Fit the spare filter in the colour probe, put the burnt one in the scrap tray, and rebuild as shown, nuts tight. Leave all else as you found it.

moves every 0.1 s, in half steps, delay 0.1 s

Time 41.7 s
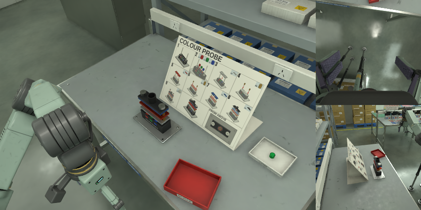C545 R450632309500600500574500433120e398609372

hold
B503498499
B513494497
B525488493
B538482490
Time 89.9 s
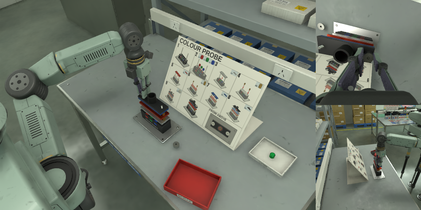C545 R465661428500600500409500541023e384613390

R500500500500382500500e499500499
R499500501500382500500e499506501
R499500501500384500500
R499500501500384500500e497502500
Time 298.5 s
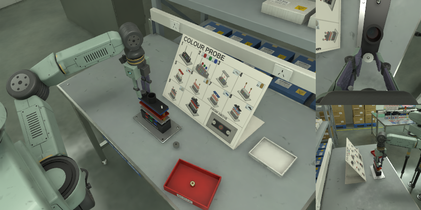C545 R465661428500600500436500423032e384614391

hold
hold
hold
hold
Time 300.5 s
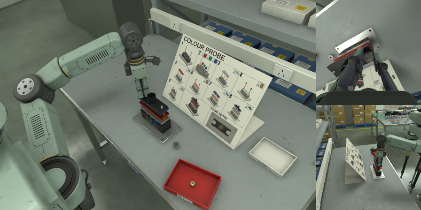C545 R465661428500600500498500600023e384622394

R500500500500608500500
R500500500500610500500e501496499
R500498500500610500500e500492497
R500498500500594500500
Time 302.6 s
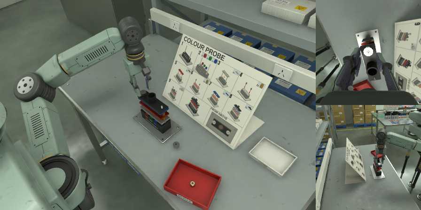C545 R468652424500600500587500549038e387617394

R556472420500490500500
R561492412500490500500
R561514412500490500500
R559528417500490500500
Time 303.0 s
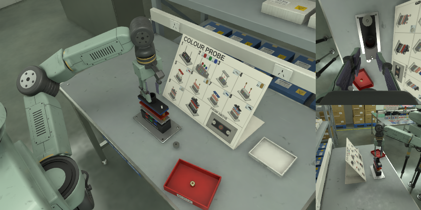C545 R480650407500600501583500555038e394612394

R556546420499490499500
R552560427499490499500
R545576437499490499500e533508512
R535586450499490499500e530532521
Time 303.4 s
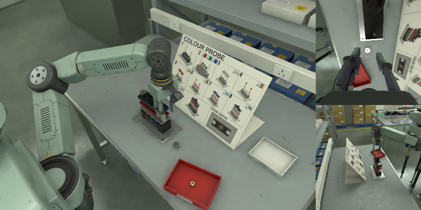C545 R491661392500600501579500561038e401612396

R524596464499490499500e524560529
R514596480499492499500e517562525
R506580491500494500500
R501562496
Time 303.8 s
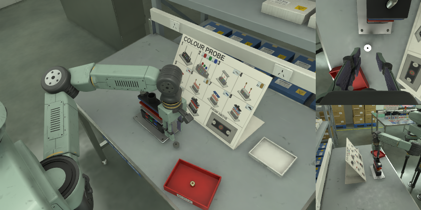C545 R494680386500600500575500566038e405622401

R500532500
hold
R500500500
hold
R500504500
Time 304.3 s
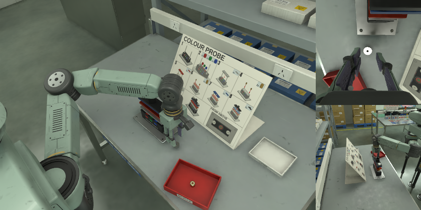C545 R494684386500600501575500566038e405624401

R499524499
R499546499499502499500
R499552499
R499542501
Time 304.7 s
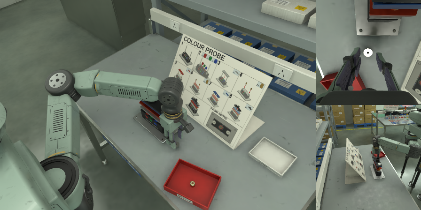C545 R494691386500600500576500566038e405628402

R500524500
hold
hold
hold
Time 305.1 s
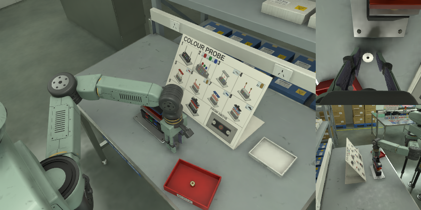C545 R494695386500600500576500565038e405629403

R500500500500500500481
hold
hold
hold
hold
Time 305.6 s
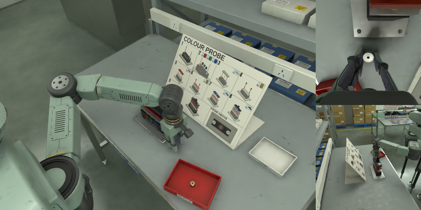C545 R494695386500600500576500565024e405629403

hold
R500500500500500500494
hold
R500488500500486500500
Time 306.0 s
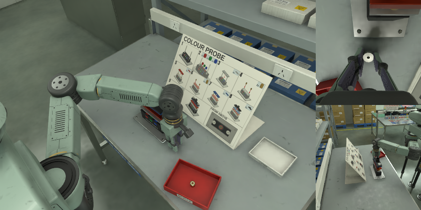C545 R494695386500600500576500565023e405629403

R500466500500462500500
R499446501500436500500
R497436503500412500500
R499434504499398501500e497454486
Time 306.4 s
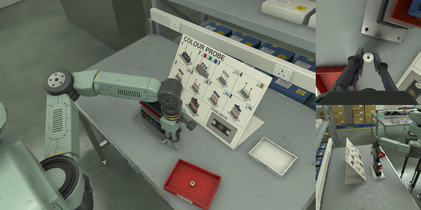C545 R494686386501600500543500591023e404622401

R497434506499392501500e498472490
R497438509500394500500e497480492
R494438511500392500500e494482492
R493438513500394500500e497480492
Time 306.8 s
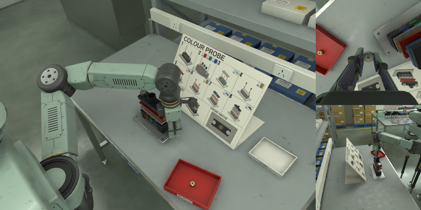C545 R493672388500600500467500594023e403616398

R490440516499394501500e497482492
R490440521500392500500e494480489
R488444527501394501500e491480489
R483448531501392501500e486470483
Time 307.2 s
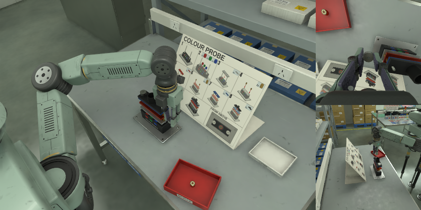C545 R491660392500600500411500545023e402612396

R481454540500392500500e486482489
R476468544500394500500e481484487
R474482553500392500500e480500495
R475502548500398500500e482504496
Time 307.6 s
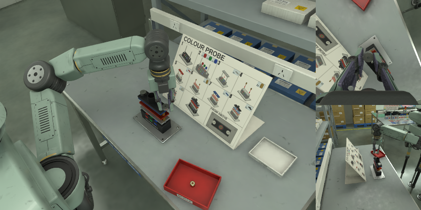C545 R486652401500600500405500470023e398609394

R481522537500416500500e484502496
R489526523500440500500
hold
R499504501500492500500
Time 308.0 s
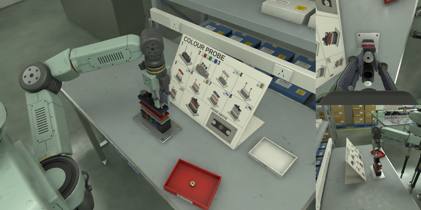C545 R483656407500600500427500432023e395609393

hold
hold
R501500499
R501502499
R501504499
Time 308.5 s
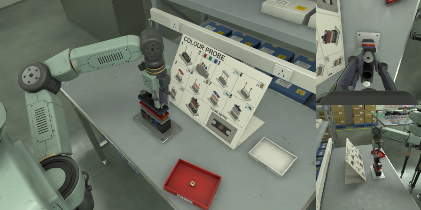C545 R483656407500600500427500431023e395609393

R500508500
R500510500
R500510500
R500510500
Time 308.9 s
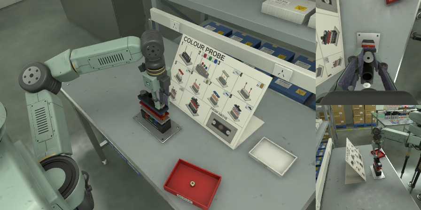C545 R484658407500600500427500432023e395610393

R500510500
R500508500
hold
hold
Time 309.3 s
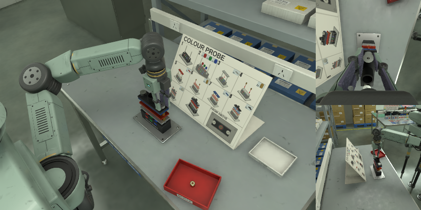C545 R484660407500600500427500432023e395611394

R500500500500548500500
R500500500501596501500
R500500500500620500500
R499500501500620500500
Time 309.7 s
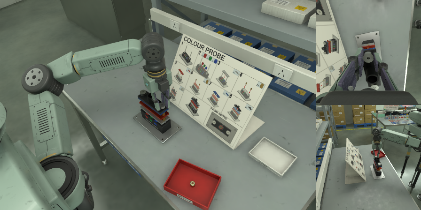C545 R484660406500600500405500468023e396616396

R499500501500624500500
R500500500500620500500e504516507
R501500501500620500500e503498500
R501500501500622500500e500494497
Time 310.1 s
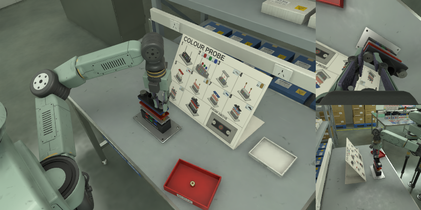C545 R484660407500600500415500552023e396620398

R501500501500620500500
R501500501500622500500e501502501
R501500501500620500500e501500501
R503500500500620500500e500490497
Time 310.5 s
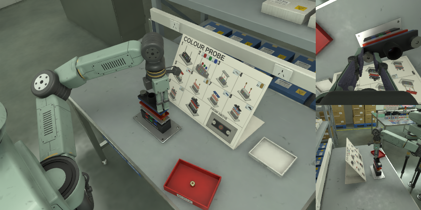C545 R483660407500600500474500596023e396621399

R501500499500622500500e500502500
R501500499500622500500e500494497
R501500499500622500500e501502501
R501500499500620500500e499494499
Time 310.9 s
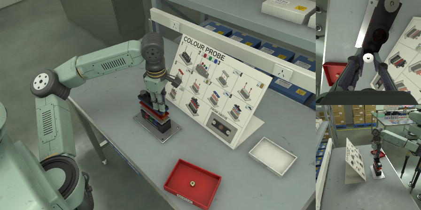C545 R483660407500600500565500576023e396621398

R501500499500620500500
R501502499500620500500e499498499
R500502497499622501500e500502500
R500502497499622501500e499490496
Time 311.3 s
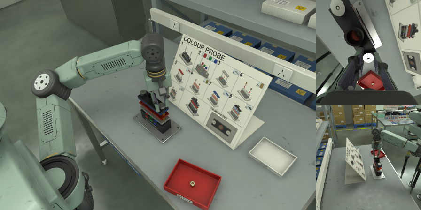C545 R484660407500600501600500500023e396621398

R500502497499622501500e501504501
R500502497500618500500e499496499
R499502499499622501500e501504501
R499502499499612501500
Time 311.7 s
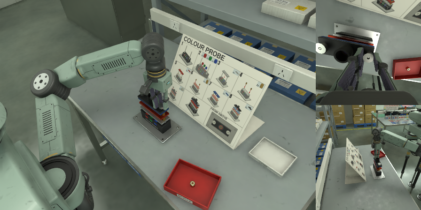C545 R484660407500600500564500423023e396621398

R499502499500572500500
R499502499500530500500
hold
hold
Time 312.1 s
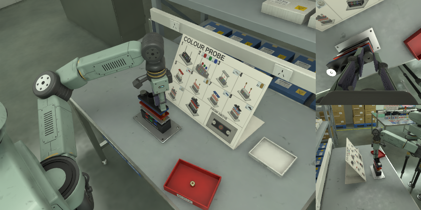C545 R484660407500600500526500403023e397624399

R499502499499500501510
hold
hold
hold
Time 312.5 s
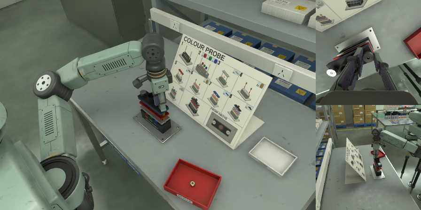C545 R484660407500600500526500403029e397624399

R500500500500490500500
R500500500500450500500
R500498500500406500500
R500498500500380500500e488452480
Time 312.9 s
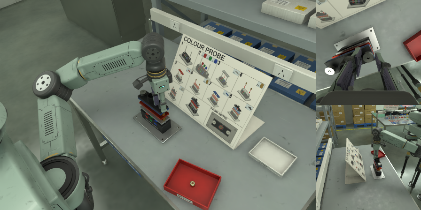C545 R484660407500600500548500412033e397621398

R499500501500376500500
R500500500500374500500
R500500500500374500500e498478490
R500500500500378500500e499492496
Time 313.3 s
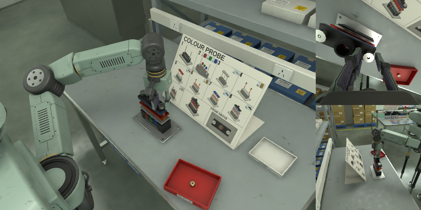C545 R484660407500600500598500482033e395612395

R500500500500376500500e497502500
R500500500500378500500e500502500
R500500500500374500500e500502500
R500500500500374500500e500506503
